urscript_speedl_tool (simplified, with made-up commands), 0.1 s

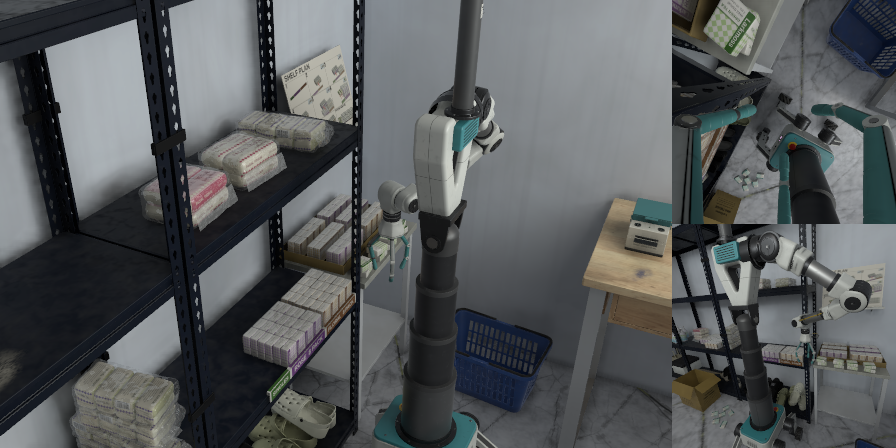R 178 1345 2076, 0 100 0, 89 0 -47, 88, tips 0 -51 200, 44 25 199, -44 25 199. Base. Camera 2117, 0 49 87, 100 0 0

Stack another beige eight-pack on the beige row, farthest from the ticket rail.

speedl(in_tool([0.257, -0.073, 0.003, 0.00, 0.00, 0.00]), a=5)
rq_move(126)
set_thumb([0.000, 0.000, 0.000])
set_index([0.000, 0.000, 0.000])
set_middle([0.000, 0.000, 0.000])
set_base([0.000, 0.000, 0.00])
